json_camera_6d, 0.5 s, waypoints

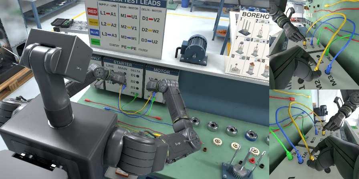R 108 2 1193, 21 15 97, -95 -21 24, 8, tips 14 25 104, 15 53 105, 6 37 55, -8 35 48, -18 34 44. L -72 -37 1237, 21 16 97, -95 -21 24, 8, tips 14 -25 104, 13 -54 105, 6 -38 53, -9 -36 47, -19 -35 43. Base. Camera 889, 2 -79 -61
{"right": {"position": [0.108, 0.002, 1.193], "rotation": [-0.237, 0.966, -0.101, -0.948, -0.207, 0.240], "gripper": 0.008, "thumb": [0.014, 0.025, 0.104], "index": [0.015, 0.053, 0.105], "middle": [0.006, 0.037, 0.055], "ring": [-0.008, 0.035, 0.048], "little": [-0.018, 0.034, 0.044]}, "left": {"position": [-0.072, -0.037, 1.237], "rotation": [-0.244, 0.964, -0.108, -0.948, -0.213, 0.239], "gripper": 0.008, "thumb": [0.014, -0.025, 0.104], "index": [0.013, -0.054, 0.105], "middle": [0.006, -0.038, 0.053], "ring": [-0.009, -0.036, 0.047], "little": [-0.019, -0.035, 0.043]}, "base": [0.000, 0.000, 0.000]}

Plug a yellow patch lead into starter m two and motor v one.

{"right": {"position": [0.107, 0.004, 1.191], "rotation": [-0.233, 0.969, -0.082, -0.949, -0.208, 0.237], "gripper": 0.007, "thumb": [0.013, 0.025, 0.104], "index": [0.013, 0.053, 0.105], "middle": [0.005, 0.037, 0.061], "ring": [-0.008, 0.034, 0.053], "little": [-0.018, 0.033, 0.049]}, "left": {"position": [-0.073, -0.035, 1.237], "rotation": [-0.240, 0.967, -0.087, -0.947, -0.213, 0.241], "gripper": 0.007, "thumb": [0.013, -0.025, 0.104], "index": [0.013, -0.053, 0.105], "middle": [0.006, -0.037, 0.060], "ring": [-0.009, -0.034, 0.055], "little": [-0.018, -0.033, 0.049]}, "base": [0.000, 0.000, 0.000]}
